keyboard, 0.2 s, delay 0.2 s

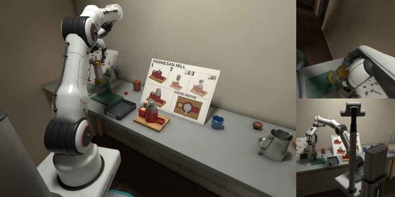R -326 298 977, -1 100 -1, -99 -1 -11, 50, tips 21 30 177, 34 100 178, 9 101 178, -14 61 79, -31 60 72. Base. Camera 1388, -1 51 86, 100 1 0

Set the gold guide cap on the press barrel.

> f3 s1 e12 x15
